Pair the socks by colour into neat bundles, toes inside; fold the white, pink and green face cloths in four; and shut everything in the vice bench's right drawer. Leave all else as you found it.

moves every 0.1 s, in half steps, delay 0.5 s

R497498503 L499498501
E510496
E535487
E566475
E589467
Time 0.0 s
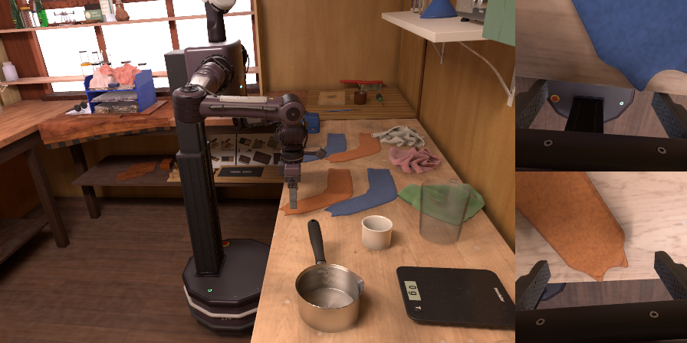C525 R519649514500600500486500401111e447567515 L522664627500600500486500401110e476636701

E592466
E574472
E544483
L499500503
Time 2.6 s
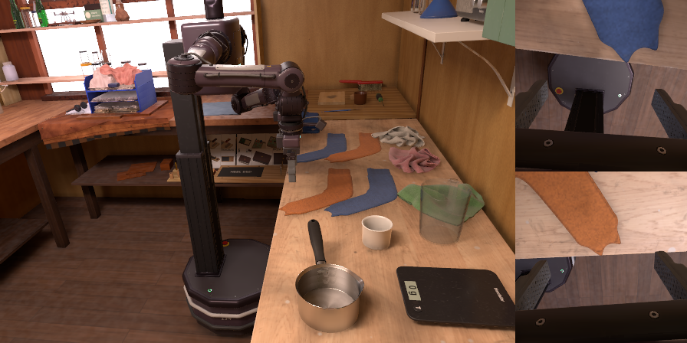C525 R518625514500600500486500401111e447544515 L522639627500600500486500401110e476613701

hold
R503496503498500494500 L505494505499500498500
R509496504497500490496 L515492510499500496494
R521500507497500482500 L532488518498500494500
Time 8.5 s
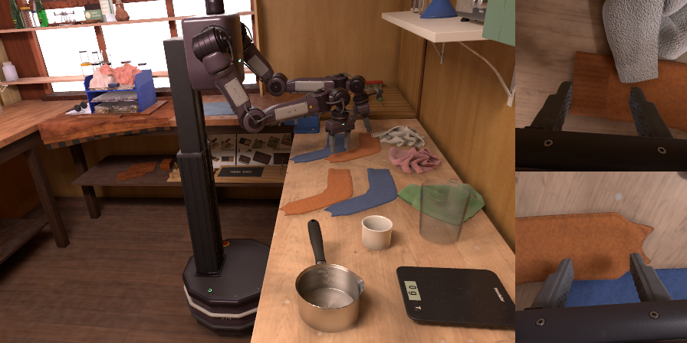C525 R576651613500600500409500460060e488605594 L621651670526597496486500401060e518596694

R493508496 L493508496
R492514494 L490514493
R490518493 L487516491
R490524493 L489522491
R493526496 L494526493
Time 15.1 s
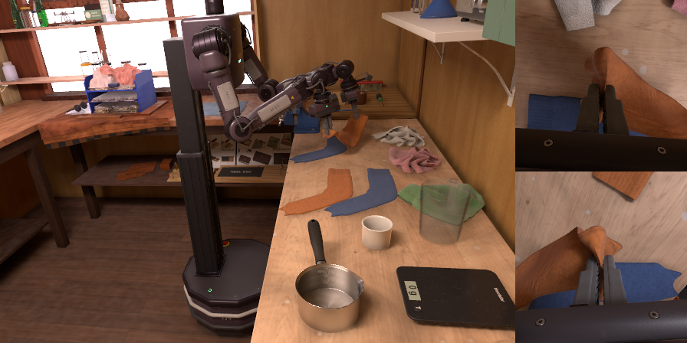C525 R562629603517598495409514460005e474609578 L602629650525597496486500401004e509601690

R498498501
hold
hold
hold
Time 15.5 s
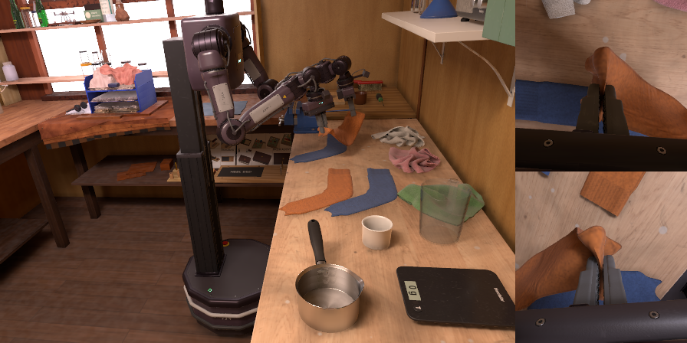C525 R557624595521598493410517460005e468609573 L596624642525597497486500401004e509601687

hold
R497500503
L499500504
hold
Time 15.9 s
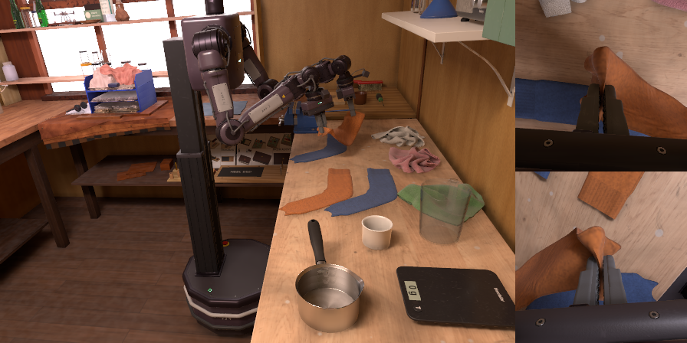C525 R556623594521597493410516460005e468609573 L596624641525597497486500401004e509601687

hold
hold
hold
hold
hold
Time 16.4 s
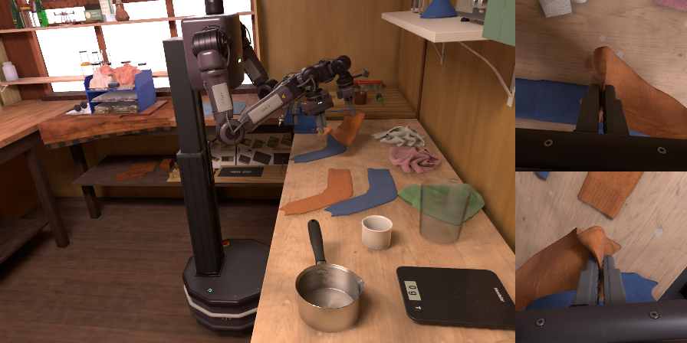C525 R556624595521597493410517460005e468609573 L596624641525597497486500401004e509601687

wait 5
B500497500
B500490500
B500480500
B499470500
B499461500
B499454500
B499448500
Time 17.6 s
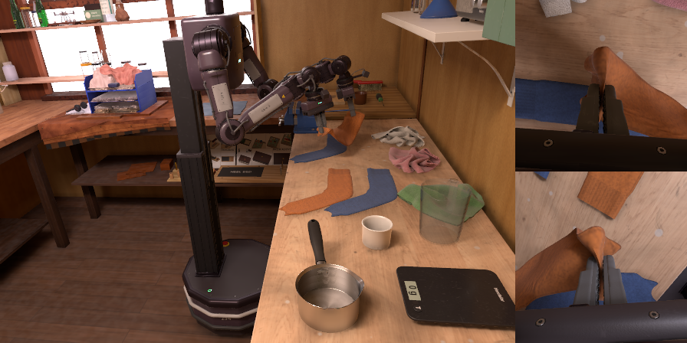C525 R556623594521597492410516460005e468609571 L596624641525597496486500401004e509601686

L498498501 B499445500
B499443500
B499442500
B499443500
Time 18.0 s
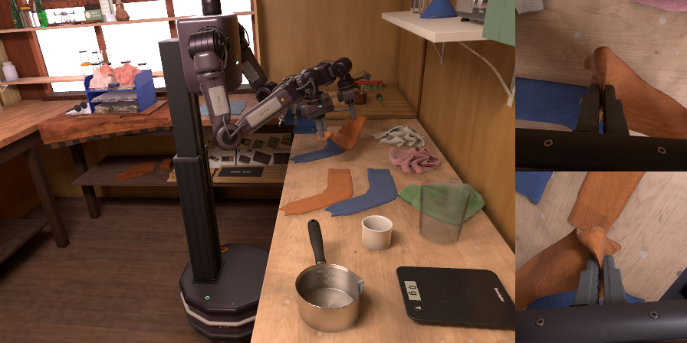C525 R553623577521597493410516460005e465609555 L593624624525597497486500401004e506601669

B499446500
B499451500
B500457500
B500464500
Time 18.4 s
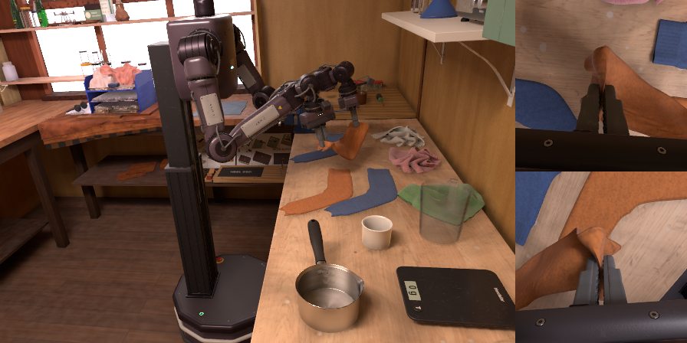C525 R550624555521597493410517460005e462609536 L590624602525597497486500401004e503601651

B500473500
B499482500
hold
hold
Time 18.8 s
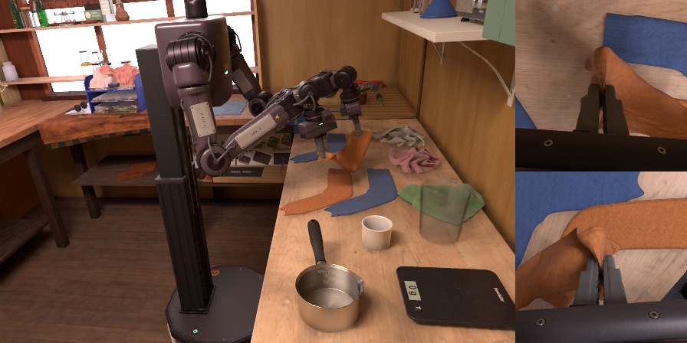C525 R546624529521597493410517460005e458609508 L586624576525597497486500401004e499601622

hold
hold
hold
hold
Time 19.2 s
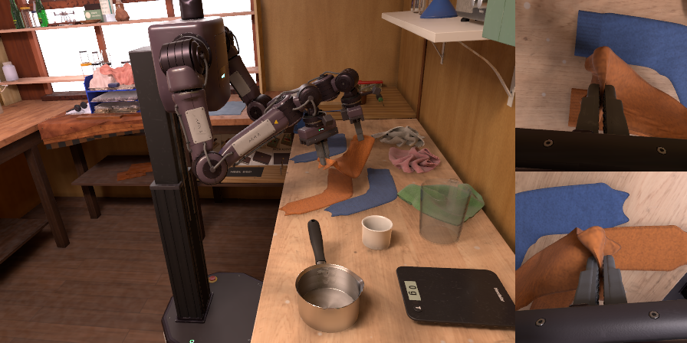C525 R545624521521597493410517460005e457609499 L584624567525597497486500401004e497601614

hold
hold
hold
hold
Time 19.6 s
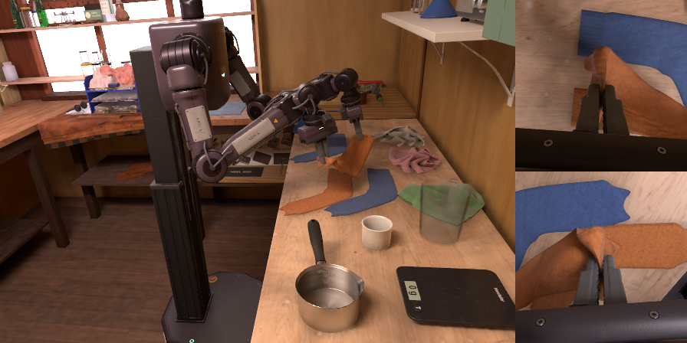C525 R545624522521597492410516460005e456609500 L585624569525597496486500401004e497601614

hold
hold
hold
hold
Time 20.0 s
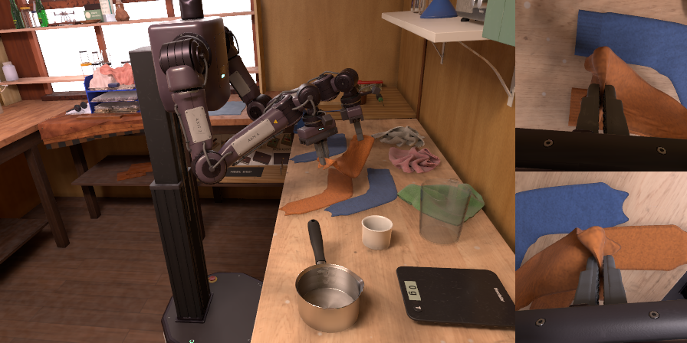C525 R545624521521597493410517460005e456609500 L584624568525597497486500401004e497601614

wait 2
R495500497 L495498497
R490502493 L490500493
R481504485 L481504485
R475508478 L475508478
R473514477501500502500 L473510479499500498500
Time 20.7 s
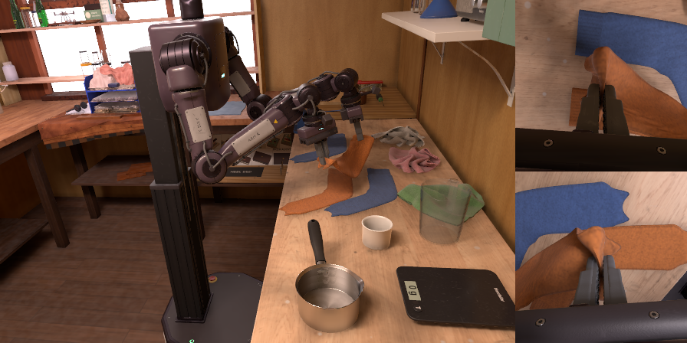C525 R545624521521597493410517460005e456609500 L584624568525597497486500401004e497601614

R473516479 L474514480
R476520482501500502500 L474520482
R475522484 L475522486
R476526490501500504500 L477524492
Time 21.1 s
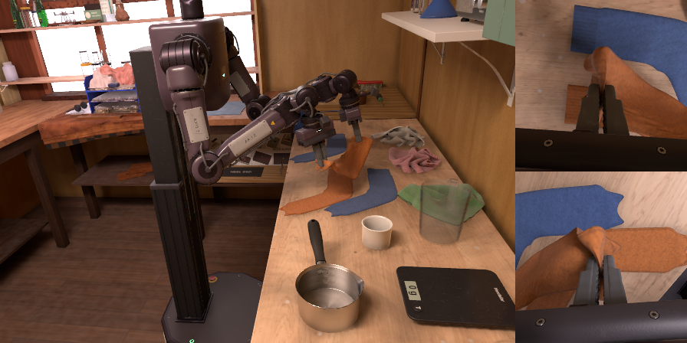C525 R541625518521597493410517460005e452609499 L581625565525597497486500401004e496601614

R478530496502498506500 L478526496
R482532503502498506500 L482530503
R486532508502500508500 L486534508
R487532512502500508500 L487534512
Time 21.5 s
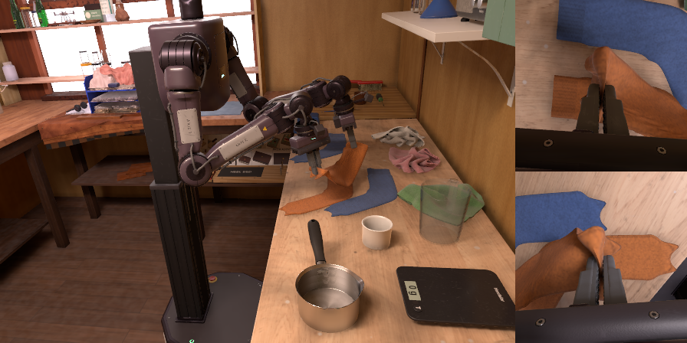C525 R536629514520598494410516460005e444610499 L576629561525597497486500401004e493603615

R487532514502500508500 L485532515
R484530515502500508500 L484530515
R482530516502498508500 L481530514
R481530514502498506500 L483530513
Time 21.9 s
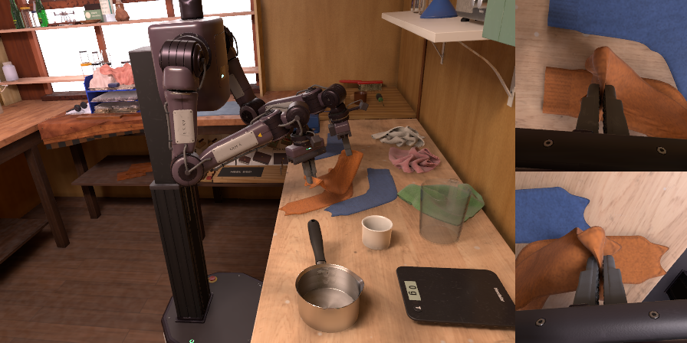C525 R533636513516599495410512459005e440610501 L572635560525597497486500401004e490605617

R483530513502500506500 L484530515
R487532512502500508500 L485532513
R488534510502500508500 L488532510
R490534507502500506500 L492534509
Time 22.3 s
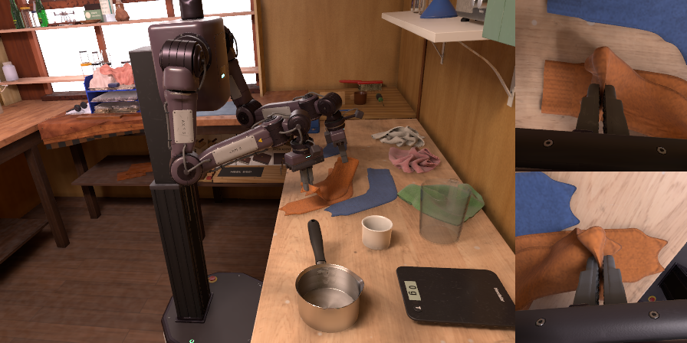C525 R529644516509600497409507459005e438610504 L569643563525597496486500401004e485607621

R491532507502500506500 L491534507
R495524504 L493524504
R497514503501500502500 L496514501499500498500
L498506501
